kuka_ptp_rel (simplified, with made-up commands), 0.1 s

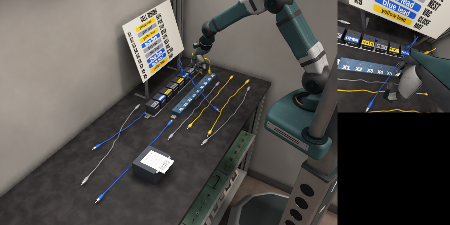R joints -8 35 95 39 21, 590 103 174, -43 15 -89, 88 -16 -45, 17, tips 17 25 106, 17 69 108, 6 44 74. Torso joints 730. Base. Camera -352 1096 1027, 59 -50 -63, -64 -77 0

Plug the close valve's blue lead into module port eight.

PTP_REL {A1 0.19, A2 0.88, A3 -1.12, A4 3.85, A5 5.69}
GRIP(17.0)
